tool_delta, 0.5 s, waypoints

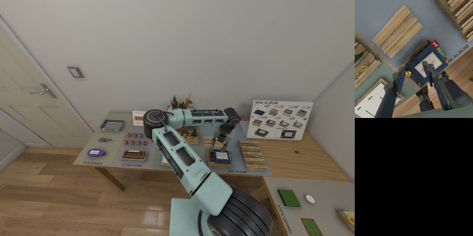R 260 670 406, 3 100 2, 85 -1 -52, 49. Base. Camera 785, 0 71 71, 100 0 0

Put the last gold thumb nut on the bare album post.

R608668496486527520500
